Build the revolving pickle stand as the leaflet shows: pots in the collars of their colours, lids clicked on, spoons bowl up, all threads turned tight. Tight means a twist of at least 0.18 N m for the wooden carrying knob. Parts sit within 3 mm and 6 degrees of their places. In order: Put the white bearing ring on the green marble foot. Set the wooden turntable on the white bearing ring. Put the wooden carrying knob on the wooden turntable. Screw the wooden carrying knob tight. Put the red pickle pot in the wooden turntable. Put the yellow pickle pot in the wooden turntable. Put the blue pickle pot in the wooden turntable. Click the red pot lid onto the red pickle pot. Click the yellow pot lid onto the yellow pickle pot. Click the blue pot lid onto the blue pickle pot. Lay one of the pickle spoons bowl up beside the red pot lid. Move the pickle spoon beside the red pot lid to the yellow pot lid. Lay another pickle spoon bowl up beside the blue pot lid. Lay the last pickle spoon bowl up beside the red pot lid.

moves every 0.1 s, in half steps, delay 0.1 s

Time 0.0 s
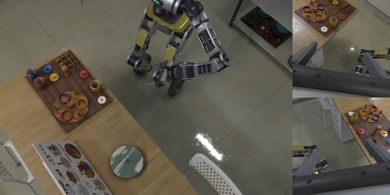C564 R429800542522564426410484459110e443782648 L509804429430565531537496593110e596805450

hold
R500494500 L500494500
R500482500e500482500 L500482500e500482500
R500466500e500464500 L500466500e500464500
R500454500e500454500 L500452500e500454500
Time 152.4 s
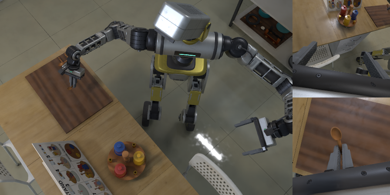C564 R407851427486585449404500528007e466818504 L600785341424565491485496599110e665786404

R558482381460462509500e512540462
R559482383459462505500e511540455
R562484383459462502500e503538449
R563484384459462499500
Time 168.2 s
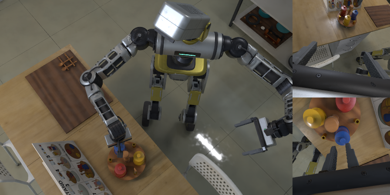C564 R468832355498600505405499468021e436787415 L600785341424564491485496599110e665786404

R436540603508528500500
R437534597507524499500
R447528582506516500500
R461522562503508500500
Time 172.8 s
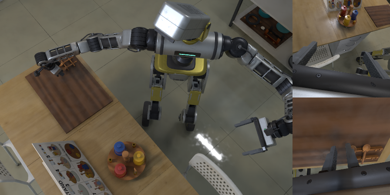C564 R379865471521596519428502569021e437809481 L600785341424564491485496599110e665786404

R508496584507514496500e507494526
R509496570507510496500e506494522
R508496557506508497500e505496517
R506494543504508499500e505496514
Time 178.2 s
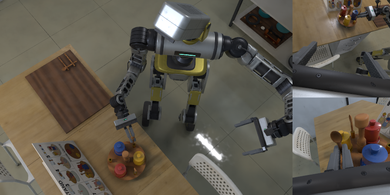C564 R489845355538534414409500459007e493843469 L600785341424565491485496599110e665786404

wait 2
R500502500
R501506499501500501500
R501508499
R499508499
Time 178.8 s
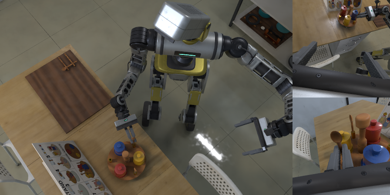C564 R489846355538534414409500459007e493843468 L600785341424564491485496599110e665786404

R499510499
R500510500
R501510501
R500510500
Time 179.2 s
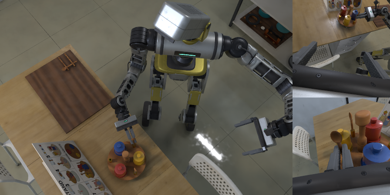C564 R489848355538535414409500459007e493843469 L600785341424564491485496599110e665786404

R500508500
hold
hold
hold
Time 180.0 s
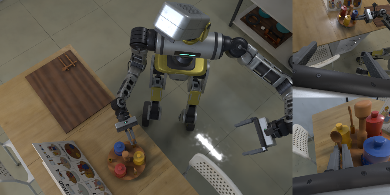C564 R489853355538534414409500459007e493843470 L600785341424564491485496599110e665786404

R500510500
R500504500
hold
hold
R500500500500500500517
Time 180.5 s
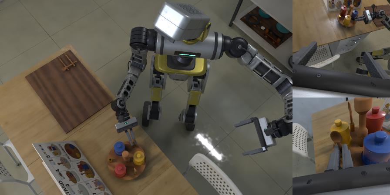C564 R489855355538535414409500459007e493843470 L600785341424564491485496599110e665786404

hold
hold
hold
hold
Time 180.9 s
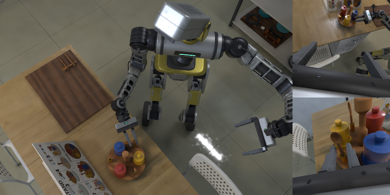C564 R489855355538535414409500459024e493843470 L600785341424564491485496599110e665786404

hold
hold
hold
hold
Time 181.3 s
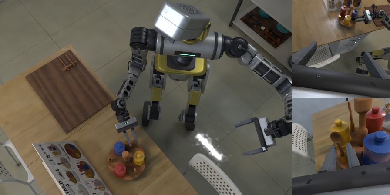C564 R489855355538535414409500459024e493843470 L600785341424564491485496599110e665786404

hold
hold
hold
hold
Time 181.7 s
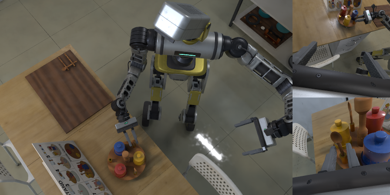C564 R489855355538535414409500459024e493843470 L600785341424564491485496599110e665786404

R492496515
R481494536e496494528
R463494560503502500500e492488548
R448494576507506502500e489482563
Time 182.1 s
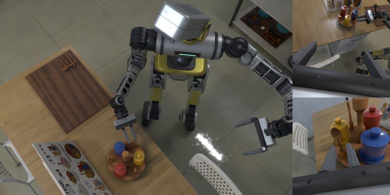C564 R485854363537535414408500460024e492841476 L600785341424564491485496599110e665786404

R434500588512512505500e492476572
R424504595519520507500e499470574
R418508597526528509500e505468568
R417510596534534508500e510470559
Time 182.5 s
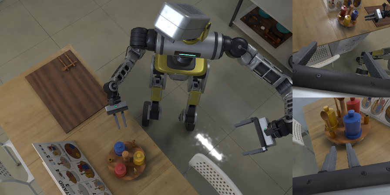C564 R469854383523549416404500473024e491835492 L600785341424564491485496599110e665786404

R415512597538538506500e510474547
R414514599539538505500e506476537
R412516600538538501500
R412514600538540498500
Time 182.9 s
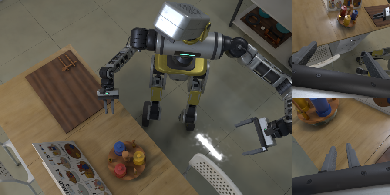C564 R450856404500571430400501501024e492830501 L600785341424564491485496599110e665786404

R414514601540540497500
R415514600540540494500
R417514602539540489500
R416514604537540488500
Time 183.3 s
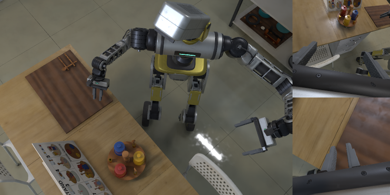C564 R432859426487588455405501530024e485826505 L600785341424564491485496599110e665786404

R418512603538538485500e446486503
R419512602536538484500
R424510601534538481500
R425510602532538479500
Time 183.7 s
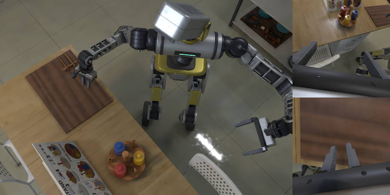C564 R415861448490598483417501556024e473822505 L600785341424564491485496599110e665786404

R424508601528536477500
R425506599525532477500
R427506595519524483500e444472488
R431506588512516489500
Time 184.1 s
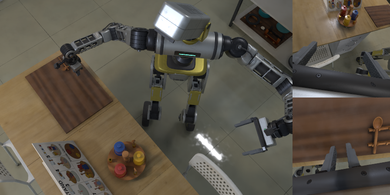C564 R397863472505600503434501575024e459815503 L600785341424564491485496599110e665786404

R443504575506510495500
R454504557504504499500
R470504535
R485502519
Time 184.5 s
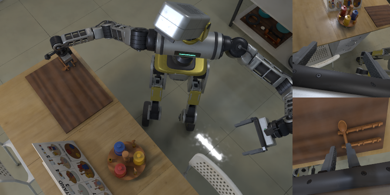C564 R388863482507600505436501577024e453810503 L600785341424564491485496599110e665786404

R494500508
R497500503
hold
hold
R500522500
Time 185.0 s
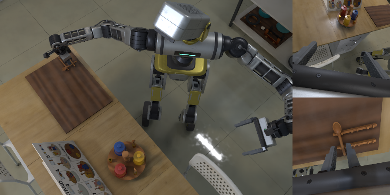C564 R388863483507600505436500577024e453810503 L600785341424564491485496599110e665786404

R503544500
R503552500
R500544500
R500524500
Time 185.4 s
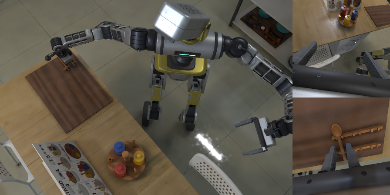C564 R388873484507600505436500577024e453812501 L600785341424564491485496599110e665786404

hold
R500500500
R500500500500500500476
hold
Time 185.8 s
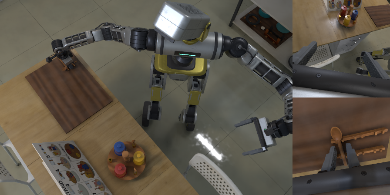C564 R388874484507600505436500577024e453812501 L600785341424564491485496599110e665786404

hold
hold
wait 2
R501482499
R503466492e501498504
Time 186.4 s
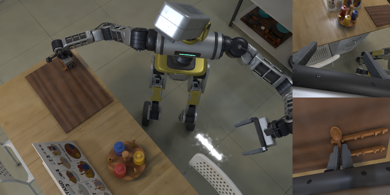C564 R388874484507600505436500577007e453812501 L600785341424564491485496599110e665786404

R513464472e507504502
R526472448500498500500e510510499
R537474421496492504500e517516498
R544472399490486509500e523524496
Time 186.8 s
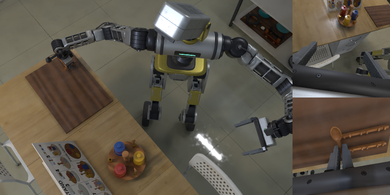C564 R392866475506600505435500576007e456814501 L600785341424565491485496599110e665786404

R547474388482478516500
R548476382476470521500
R549476378468462524500
R549476375462458526500
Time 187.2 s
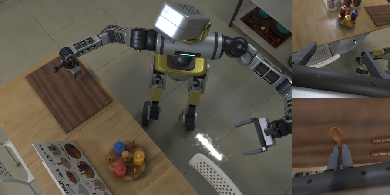C564 R402861451492599491422499562007e462820501 L600785341424565491485496599110e665786404

R549478375458456525500e543534488
R552478375456456520500e539536481
R555476376455456516500e531532478
R556476374453456513500e524530473
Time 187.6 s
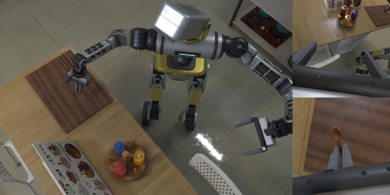C564 R415855421485587453405500530007e470827498 L600785341424565491485496599110e665786404

R558476376453456510500e517528468
R559476377452456506500e509528459
R562476377450456502500
R563476379452456497500
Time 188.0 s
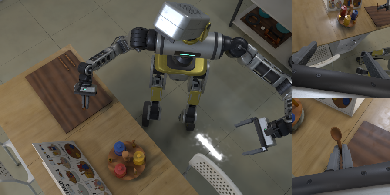C564 R426850397499568427400500502007e472833489 L600785341424565491485496599110e665786404

R563476382452456495500
R562478383452456492500e489526416
R563480384454458488500e491524400
R564480386458460484500e490518390
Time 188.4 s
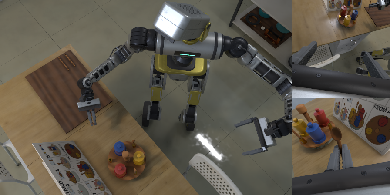C564 R440845372529538412405500469007e470838471 L600785341424565491485496599110e665786404

R564482389464464484500e492508389
R561486391472472487500e496500391
R554494398484482491500e501496402
R546502410492490494500e507494418
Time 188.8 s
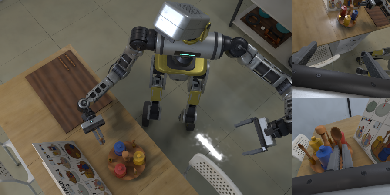C564 R454842348553512416416500447007e469838448 L600785341424565491485496599110e665786404

R533512435497496497500
R519516461
R507512483
hold
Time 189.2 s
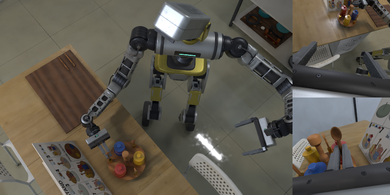C564 R460844335556509418417500444007e471837440 L600785341424565491485496599110e665786404

R500502500
R500500500500500500500
R500502500
R499504501
R500508503
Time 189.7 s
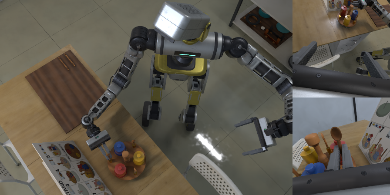C564 R460844335556509418417500444007e471837440 L600785341424564491485496599110e665786404

R500510503
R500512500
R500510500
R500510500
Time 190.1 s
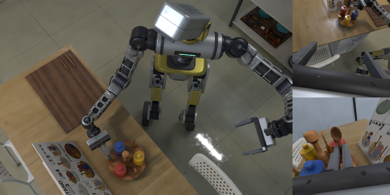C564 R460847335556509418417500444007e471837440 L600785341424564491485496599110e665786404

R500510500
R500508500
R500506500
hold
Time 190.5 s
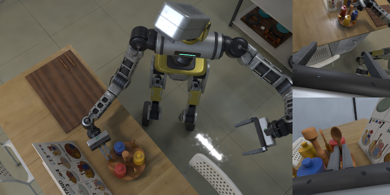C564 R460849335556509418417500444007e471837439 L600785341424564491485496599110e665786404

hold
hold
R500512500
R500524500
R500526500
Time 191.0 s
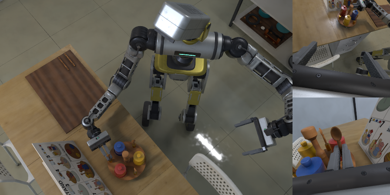C564 R460850335556509418417500444007e471837439 L600785341424564491485496599110e665786404

R500520500
R500512500
hold
hold
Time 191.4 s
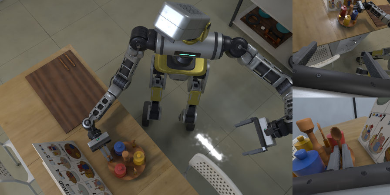C564 R460854335556509418417500444007e471837438 L600785341424564491485496599110e665786404

hold
R500500500500500500517
hold
hold
hold
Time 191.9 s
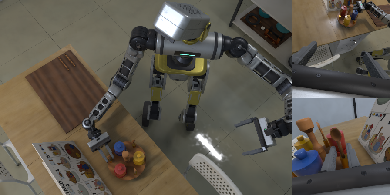C564 R460854335556509418417500444024e471837438 L600785341424564491485496599110e665786404

hold
hold
hold
R489494515
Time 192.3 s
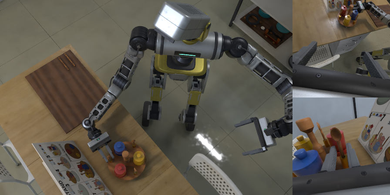C564 R460854335556509418417500444024e471837438 L600785341424564491485496599110e665786404

R477490531501500501503
R465488550515500511500
R457488566533500522517e458494564
R451490574548500532500e441480569
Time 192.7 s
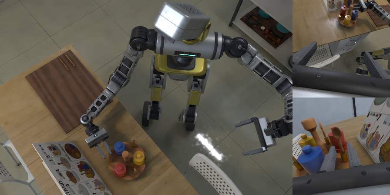C564 R454852343555519419417500444040e466837448 L600785341424564491485496599110e665786404

R449492575553500536514e427466563
R452490572548498532500e431462551
R455488567538498525504
R465490550520500514500
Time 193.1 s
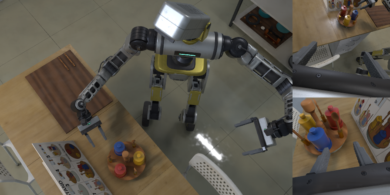C564 R444850360545558433417500444060e451830460 L600785341424564491485496599110e665786404

R478492533
R492496515
hold
R500500500
